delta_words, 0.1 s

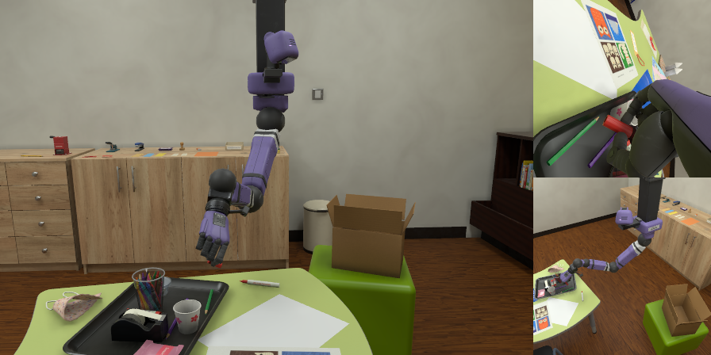R -150 426 961, -36 92 -14, 29 -3 -96, 0, tips 18 35 104, 20 60 104, 7 32 71, -8 29 64, -18 31 57. Base. Camera 1187, 0 20 98, 100 1 0

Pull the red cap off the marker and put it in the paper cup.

R left 12 up 6 near 36 ccw 8 tipleft 9 open 1t501505497i501492495m500500499r500500498l501500501
